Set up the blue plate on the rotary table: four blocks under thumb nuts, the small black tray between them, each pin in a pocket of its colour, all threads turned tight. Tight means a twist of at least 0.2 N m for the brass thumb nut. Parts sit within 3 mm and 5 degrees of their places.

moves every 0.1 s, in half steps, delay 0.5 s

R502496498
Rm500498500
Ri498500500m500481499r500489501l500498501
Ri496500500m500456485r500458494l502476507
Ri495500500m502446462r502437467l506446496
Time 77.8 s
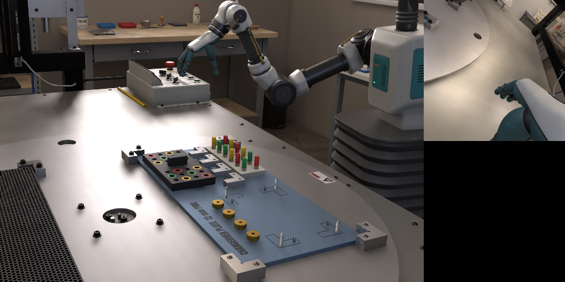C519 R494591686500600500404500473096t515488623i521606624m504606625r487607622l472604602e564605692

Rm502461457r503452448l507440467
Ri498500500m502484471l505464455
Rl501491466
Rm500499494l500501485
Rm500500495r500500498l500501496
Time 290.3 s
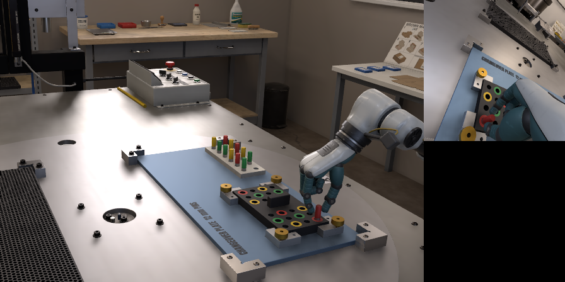C519 R559616492500600500402500480008t515530625i515563626m507544567r490541559l479540554e645596537

Rm500500502r500500502
R502494502m500500502r500500502
R502476506l501500501
R495458516m500500501
R480458543m500499501r500499501l500499501
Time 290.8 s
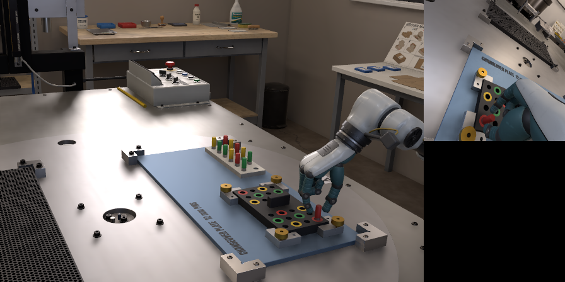C519 R559616492500600500402500480010t515529625i516564626m506544571r490541563l478540558e645596537

R464474574l500499501
R455488600m500500501r500499501
R451492606m500500501
R451494606
R451496604
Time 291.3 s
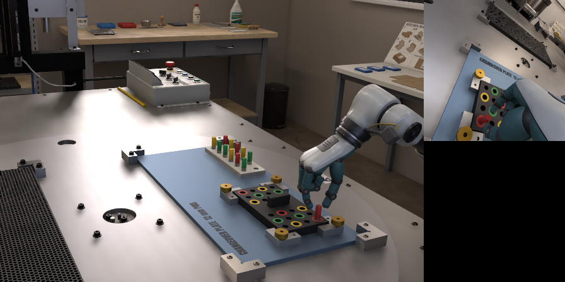C519 R558611494500600500402500480010t515529625i516564626m506544573r490541565l479540559e643596538

R451496604
R451496606
R451496606
R451496608
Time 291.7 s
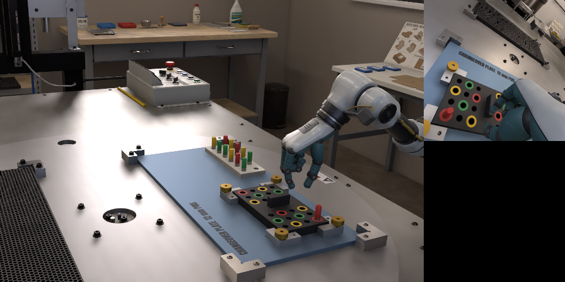C519 R548609512500600500402500480010t515529625i516564626m506544574r490540566l478539560e633597555

R451496606
R455496600
R462498580
R473504561
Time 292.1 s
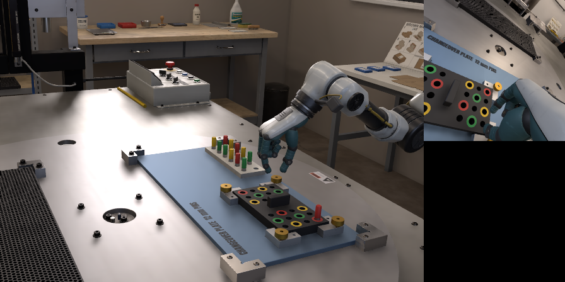C519 R538610533500600500402500480009t515529625i516564626m506543574r490540566l478539560e625594575

R486516533
R497526514500500500500
R502530502
R502530498
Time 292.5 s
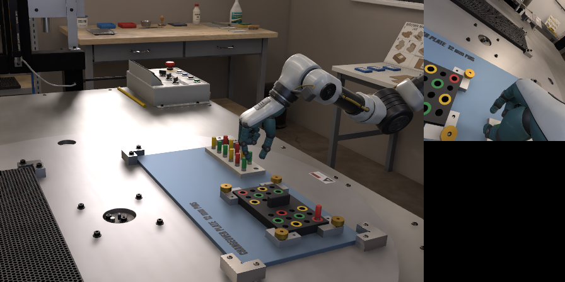C519 R529610553500600500402500480009t515529625i516564626m506543574r490540566l478539560e621588591

R502518500
hold
R504496500
hold
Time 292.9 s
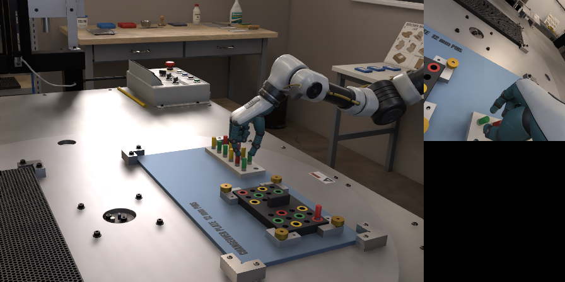C519 R526613559500600500402500480009t515529625i516564626m506543574r490540566l478539560e621587594

hold
Rt500506500i500494500
hold
Rt500506500i500494500
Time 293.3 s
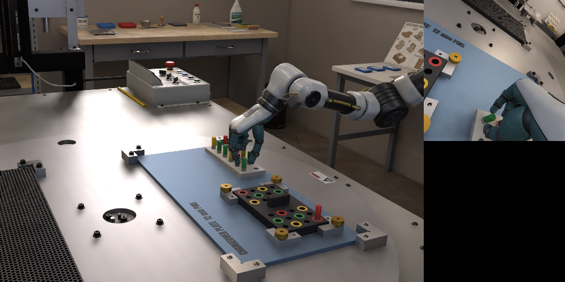C519 R525617559500600500402500480009t515529625i516564626m506543574r490540566l478539560e622588594

Rt500506500i501494500
Rt501503499i501496499
Rt501507497i502492497m500500498r500500498l501500499
Rt501511496i502488495m500500497r500500497l501500497
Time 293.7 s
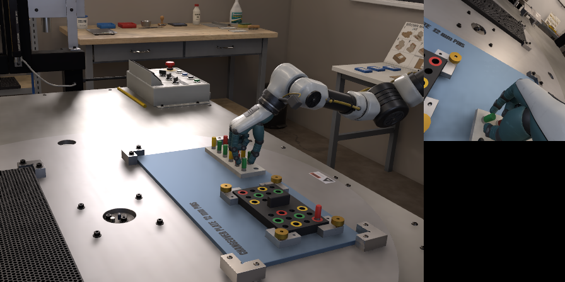C519 R526617559500600500402500480003t515533625i516560626m506543574r490540566l478539560e622588594

Rt501512496m500500497r500500497
R502486500m500500497r500500497l501500497
R502468500m500500497r500500497
R504442492m500500497r500500497l501500498
